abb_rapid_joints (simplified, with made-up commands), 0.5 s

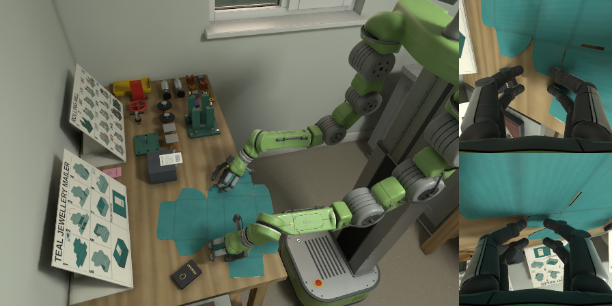R joints -2 -12 34 78 23 -66 -66, 623 -163 889, 68 10 -72, 4 98 17, 26, tips 18 -21 146, 18 21 147, -18 21 147, -18 -21 147. L joints -1 11 32 53 34 -77 18, 692 133 892, 52 -20 -83, -85 0 -53, 39, tips 18 28 147, 18 -27 146, -18 -27 146, -18 29 147. Torso joints 777. Base. Camera 822 594 1893, -21 -66 -72, -96 26 4
T_ROB_R: MoveAbsJ [-1.6,-11.6,33.6,77.7,23.5,-65.7,-65.5], v10, fine, tool0;
T_ROB_R: g_MoveTo 25.6;
T_ROB_R: Set_thumb [18.2,-20.8,146.1];
T_ROB_R: Set_index [18.4,20.8,146.6];
T_ROB_R: Set_middle [-18.4,20.7,146.6];
T_ROB_R: Set_ring [-18.4,-20.7,146.7];
T_ROB_L: MoveAbsJ [-1.5,10.9,32.5,53.5,33.8,-76.6,17.8], v10, fine, tool0;
T_ROB_L: g_MoveTo 39.5;
T_ROB_L: Set_thumb [18.4,28.0,146.5];
T_ROB_L: Set_index [18.4,-27.4,146.4];
T_ROB_L: Set_middle [-18.4,-27.4,146.4];
T_ROB_L: Set_ring [-18.4,29.4,146.6];
Set_torso [777.3];
Set_base [0.0,0.0,0.0];

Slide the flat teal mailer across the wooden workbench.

T_ROB_R: MoveAbsJ [-4.7,-15.2,34.6,80.8,21.1,-66.2,-61.7], v50, fine, tool0;
T_ROB_R: g_MoveTo 26.0;
T_ROB_R: Set_thumb [18.7,-21.4,146.3];
T_ROB_R: Set_index [18.4,20.9,146.7];
T_ROB_R: Set_middle [-18.4,21.0,146.7];
T_ROB_R: Set_ring [-18.4,-20.9,146.7];
T_ROB_L: MoveAbsJ [-0.7,7.9,33.2,57.1,34.8,-78.6,17.9], v30, fine, tool0;
T_ROB_L: g_MoveTo 39.4;
T_ROB_L: Set_thumb [18.4,28.1,146.8];
T_ROB_L: Set_index [18.4,-27.4,146.1];
T_ROB_L: Set_middle [-18.4,-27.4,146.1];
T_ROB_L: Set_ring [-18.4,34.8,147.6];
Set_torso [774.7];
Set_base [0.1,0.1,0.0];
